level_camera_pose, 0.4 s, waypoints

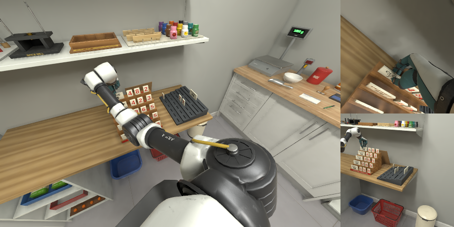R -352 429 584, -1 100 6, -50 -6 87, 12, tips 15 33 125, 24 60 125, 7 60 125, -10 40 65, -21 40 58. Base. Head -45 46. Camera 686, 0 72 70, 100 0 0
R412607396499600506450494587012t500500500i500500500m500500500r500500500l500500500 B500500500 E500500

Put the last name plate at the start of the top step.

R413595391496600508441491580018t500497500i500503500m500503500r500500501l501499502 E501500
